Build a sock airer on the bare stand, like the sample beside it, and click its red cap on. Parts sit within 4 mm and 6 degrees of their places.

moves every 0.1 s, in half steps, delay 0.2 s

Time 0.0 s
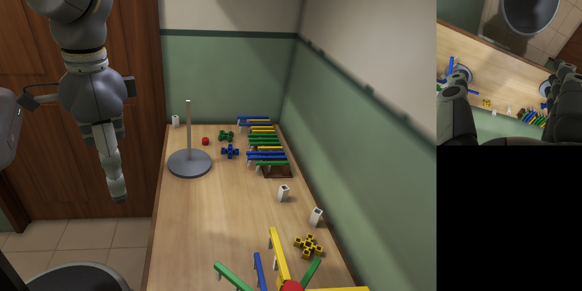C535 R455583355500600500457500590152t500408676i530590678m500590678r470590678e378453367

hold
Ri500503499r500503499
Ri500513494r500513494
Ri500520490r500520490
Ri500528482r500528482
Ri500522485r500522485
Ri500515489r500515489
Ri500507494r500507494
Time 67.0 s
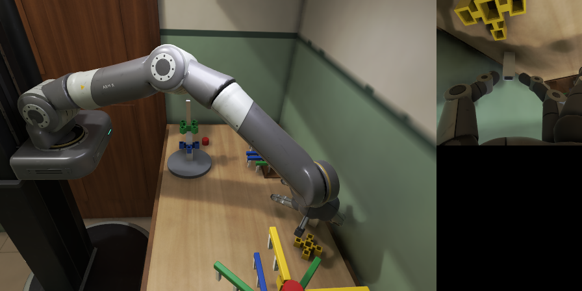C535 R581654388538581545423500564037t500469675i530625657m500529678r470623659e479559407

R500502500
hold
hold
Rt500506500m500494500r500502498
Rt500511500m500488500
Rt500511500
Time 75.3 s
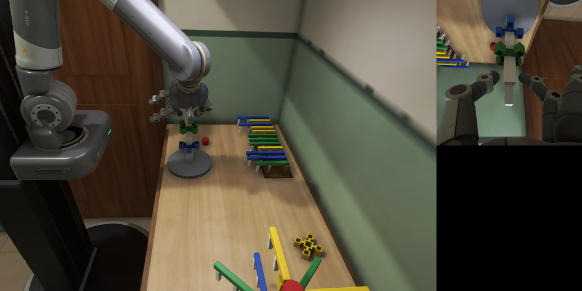C535 R482611454492581558401498489036t500469676i530620661m500529678r470622659e407498425

R503468476
R503470478i500501499
R503482489i500502498
R501494497
hold
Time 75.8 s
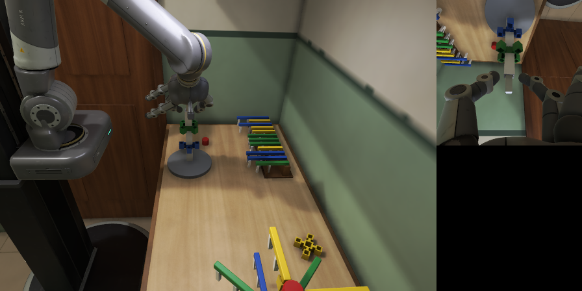C535 R482604449492581558401498489036t500469676i530623659m500529678r470624657e404497423

Ri500503497
R501500497t500496500m500504500
R513500481t500487500m500513500
R528502462t500479500m500520500
R550514440t500479500m500521500
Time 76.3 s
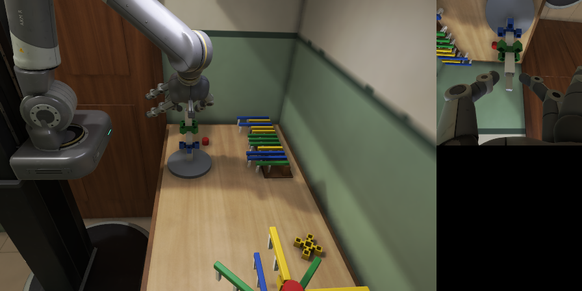C535 R483604448492581558401498489040t500468676i530622659m500531678r470624657e404497423

R570528425
R583538419496504499500
R585542420491510499500t500496500
R584542420487518498500
R582542423480524498500
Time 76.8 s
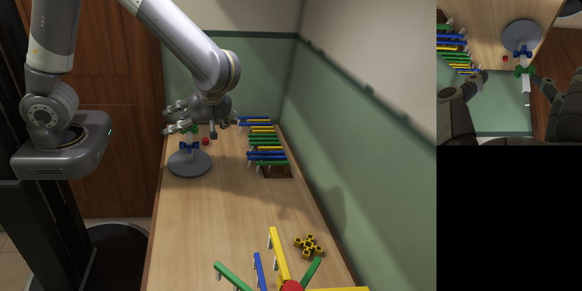C535 R500610430492582557400497491084t500446676i530622659m500553678r470624657e424503424

R583544425479526499500
R585544424479526499500
R587546424477526499500
R587546424477528499500
R586548428477526501500
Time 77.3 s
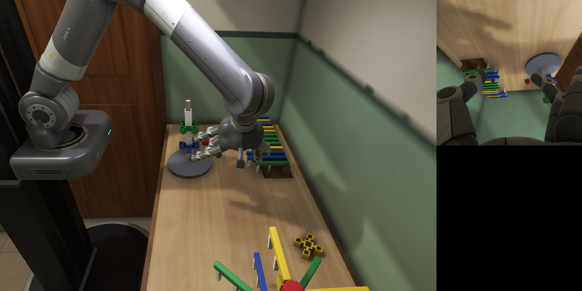C535 R523622408502591542401497512085t500445676i530622659m500553678r470624657e444513424

R588548427477526501500
R588550427480526502500
R586550428480526502500
R585554426484520501500
R584554429489512499500
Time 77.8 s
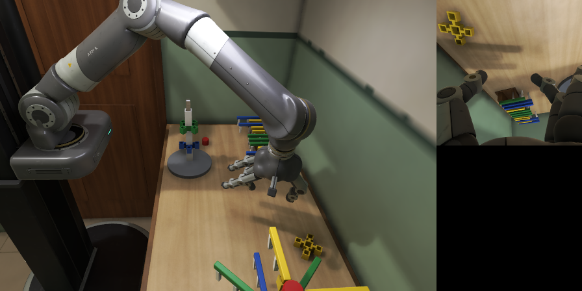C535 R547636387506597523406498535085t500445676i530622659m500553678r470624657e464531423

R576554436
R568550442
R553544456499502496500
R537538471
R522524484
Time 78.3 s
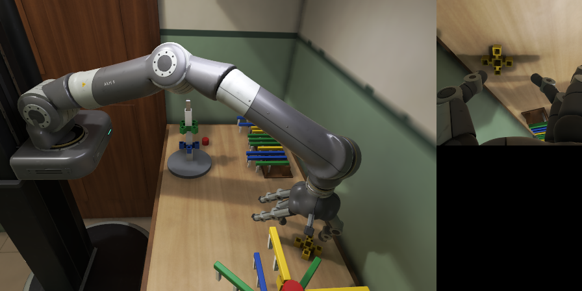C535 R567651369506599516409498542085t500445676i530622659m500553678r470624657e479559410

R511510494
hold
hold
hold
R500510500
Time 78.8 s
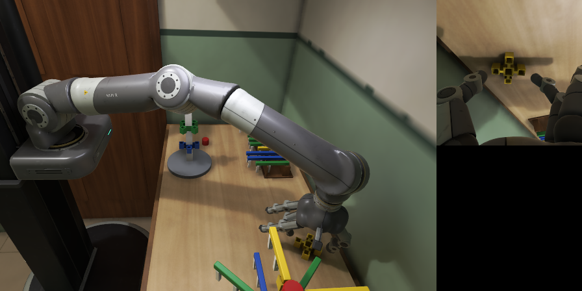C535 R571655366507598516410500543085t500445676i530622659m500553678r470624657e481569403

R501522502
R500530500
R500526500
R500514500
hold
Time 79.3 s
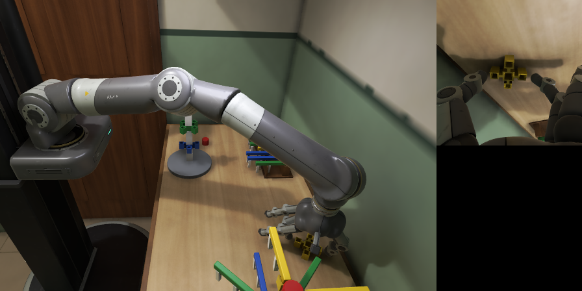C535 R571660366507598516410500543085t500445676i530622659m500553678r470624657e482571404

hold
Rt500504500i500502498m500496500
R500500500t500511500m500489500
Rt500503500m500495500r500499501
Rt500502500i500503497r500501500
Rt500505500m500495500
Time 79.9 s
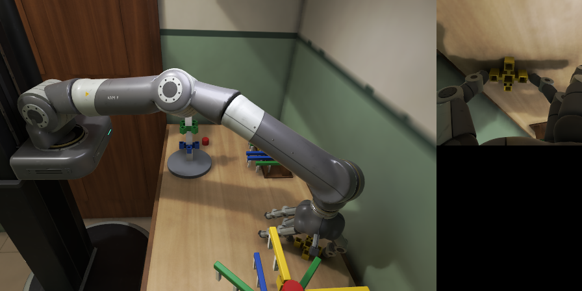C535 R571661366507598516410500543074t500450676i530621660m500548678r470624657e482572404

Rt500505500m500495500
hold
Rt500502499m500496499
Rt500506499i500501499m500490498r500497502
Rt500509498i500496503m500484497r500493506
R500496500t500510499i500493506r500490508
R500478500t500511499i500493506m500484498r500492506
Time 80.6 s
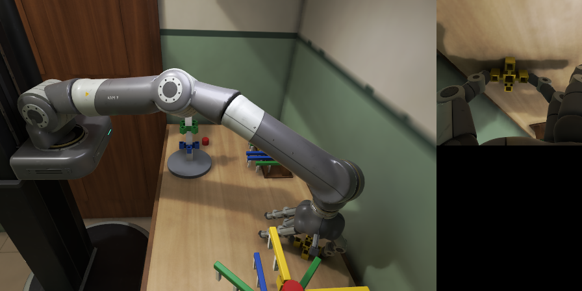C535 R571662366507598516410500543069t500452676i530621661m500545678r470623659e482572404

R500460500i500495504r500494504
R500454500i500495503
R498460501i500497502r500500499
R500476500
R500490500i500496503r500503498
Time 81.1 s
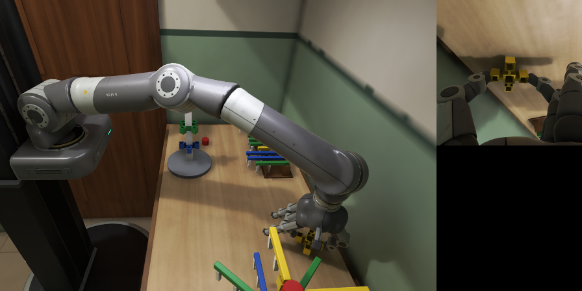C535 R571655366508598516410500543068t500453676i530610669m500544678r470606672e481568404

hold
Ri500498501
R499498503i500501499
R490484509500496500500
R478466522500488500500
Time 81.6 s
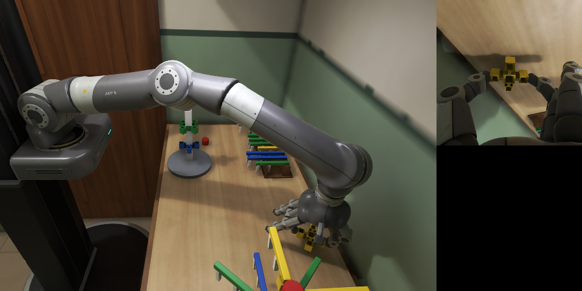C535 R571651366507598516410500543068t500453676i530606672m500544678r470604673e481567404

R459450543500474500500
R442440561500458500500
R430438571498448501500
R425438575499444503500
R425440575501444502500
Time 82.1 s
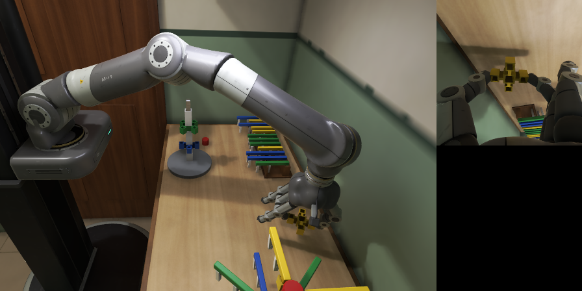C535 R563642375505598517403501525068t500453676i530603674m500544678r470604673e476551413

R425442575501444502500
R422444578499444504500
R423444580499446504500
R425446579501448504500
R424446577501448502500
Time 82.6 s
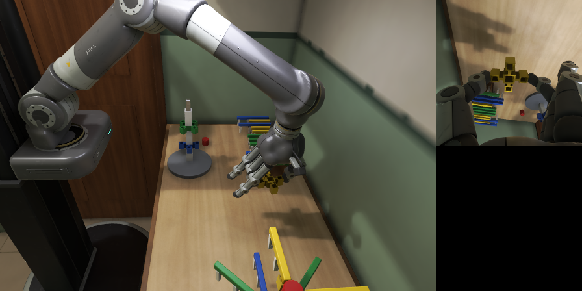C535 R542626395497599516404501473068t500453676i530603674m500544678r470604673e460526426

R422446578501448502500
R421446580499448504500
R423448580499448504500
R423450580501448502500
R422450578501446502500
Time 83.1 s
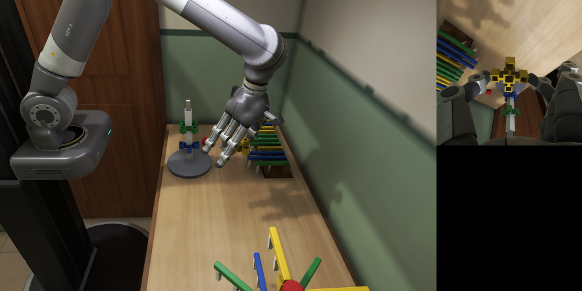C535 R520611417489599512428501430068t500453676i530603674m500544678r470604673e438510432

R420450578499444503500
R421452580499444503500
R421454582501444502500
R423460580501446504500
R429468573499450504500
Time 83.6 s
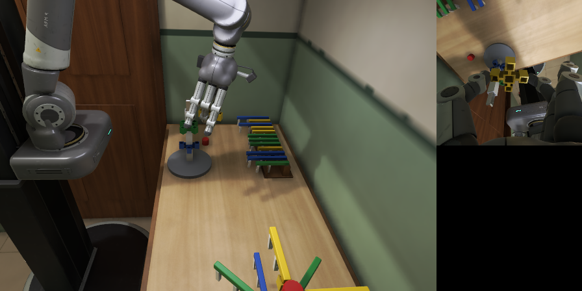C535 R499598439485599505473500404068t500453676i530603674m500544678r470604673e415500431

R448484555499466503500
R467498534501482502500
R486502515
hold
hold
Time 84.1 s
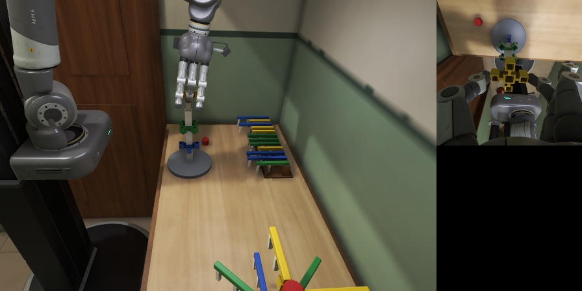C535 R482591455483599498510500400068t500453676i530603674m500544678r470604673e403497429

hold
R500502500
R500506500
R500508500500498500500
R500510500
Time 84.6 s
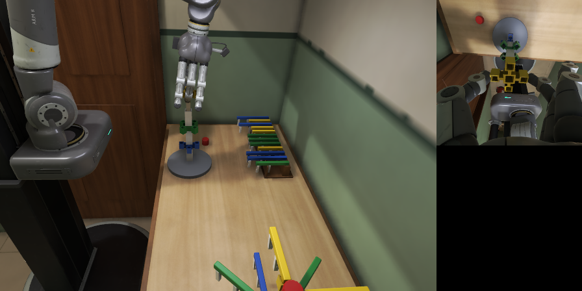C535 R482592456483598498510500401068t500453676i530603674m500544678r470604673e403497429

R500510500
R500510500
R500512500
R500512500
hold
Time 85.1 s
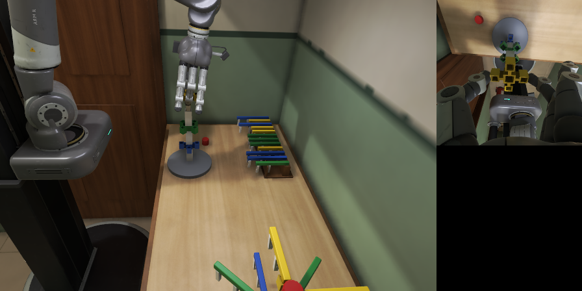C535 R482595456483598498511500401068t500453676i530603674m500544678r470604673e403497429

hold
hold
R498518501
R498536501499500498500
R500534500
R497524499
